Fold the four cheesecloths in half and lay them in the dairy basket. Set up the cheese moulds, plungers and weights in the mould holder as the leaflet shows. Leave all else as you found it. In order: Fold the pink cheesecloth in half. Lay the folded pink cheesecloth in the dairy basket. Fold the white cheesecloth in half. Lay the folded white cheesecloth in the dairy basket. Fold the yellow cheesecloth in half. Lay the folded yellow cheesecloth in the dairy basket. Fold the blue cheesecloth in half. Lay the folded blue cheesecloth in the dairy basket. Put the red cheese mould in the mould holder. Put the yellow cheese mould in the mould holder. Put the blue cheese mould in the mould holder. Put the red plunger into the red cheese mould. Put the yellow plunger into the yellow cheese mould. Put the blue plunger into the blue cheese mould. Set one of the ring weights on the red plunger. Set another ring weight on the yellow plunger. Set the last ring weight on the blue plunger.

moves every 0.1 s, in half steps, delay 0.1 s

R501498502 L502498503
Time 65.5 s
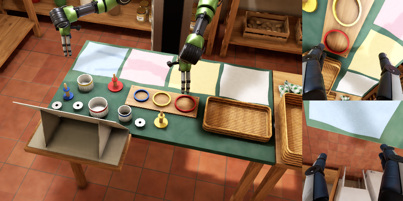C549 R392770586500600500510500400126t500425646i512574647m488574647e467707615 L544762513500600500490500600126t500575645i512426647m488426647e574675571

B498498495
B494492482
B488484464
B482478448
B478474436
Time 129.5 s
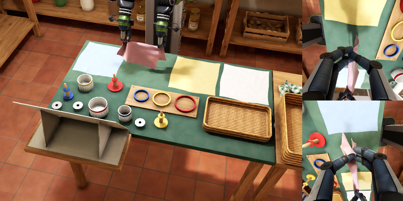C549 R472750573500600500524500597000t500497640i512509644m488509644e464710673 L518750562501600500476500403000t500498640i512493645m488503643e577710644

hold
hold
hold
hold
hold
hold
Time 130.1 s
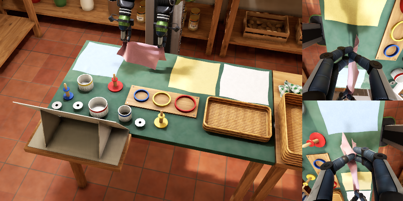C549 R472750573500600500524500597000t500497640i512509644m488509644e464710673 L518750562501600500476500403000t500498640i512493645m488503643e577710644

hold
hold
hold
hold
hold
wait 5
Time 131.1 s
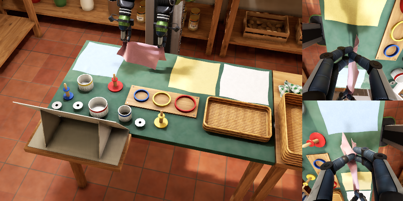C549 R472750573500600500524500597000t500497640i512509644m488509644e464710673 L518750562501600500476500403000t500498640i512493645m488503643e577710644

hold
hold
hold
hold
hold
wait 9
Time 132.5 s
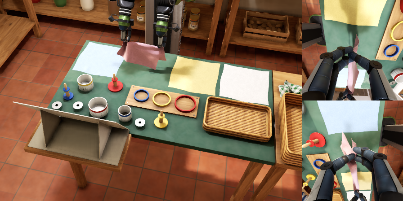C549 R472750573500600500524500597000t500497640i512509644m488509644e464710673 L518750562501600500476500403000t500498640i512493645m488503643e577710644

hold
hold
hold
hold
hold
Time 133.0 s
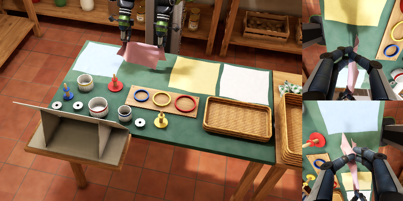C549 R472750573500600500524500597000t500497640i512509644m488509644e464710673 L518750562501600500476500403000t500498640i512493645m488503643e577710644

hold
hold
hold
hold
hold
hold
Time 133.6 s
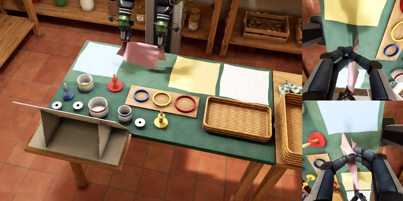C549 R472750573500600500524500597000t500497640i512509644m488509644e464710673 L518750562501600500476500403000t500498640i512493645m488503643e577710644

hold
hold
hold
hold
hold
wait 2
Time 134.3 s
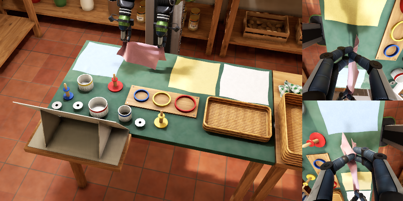C549 R472750573500600500524500597000t500497640i512509644m488509644e464710673 L518750562501600500476500403000t500498640i512493645m488503643e577710644

hold
hold
hold
hold
hold
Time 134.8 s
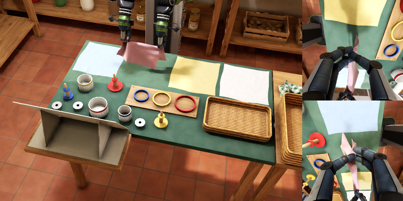C549 R472750573500600500524500597000t500497640i512508644m488509644e464710673 L518750562501600500476500403000t500498640i512493645m488503643e577710644

hold
hold
hold
hold
hold
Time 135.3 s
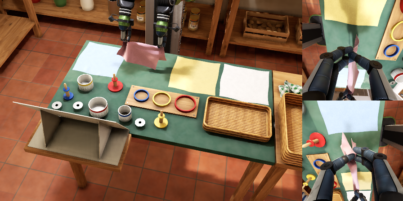C549 R472750573500600500524500597000t500497640i512508644m488509644e464710673 L518750562501600500476500403000t500498640i512493645m488503643e577710644

hold
hold
hold
hold
hold
hold
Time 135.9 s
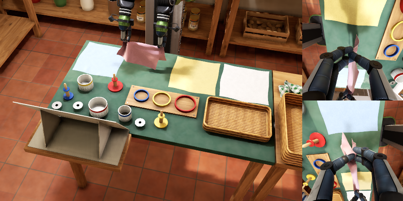C549 R472750573500600500524500597000t500497640i512508644m488509644e464710673 L518750562501600500476500403000t500498640i512493645m488503643e577710644

hold
hold
hold
hold
hold
hold
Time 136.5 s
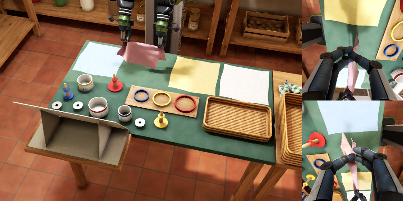C549 R472750573500600500524500597000t500497640i512508644m488509644e464710673 L518750562501600500476500403000t500498640i512493645m488503643e577710644

hold
hold
hold
hold
hold
hold
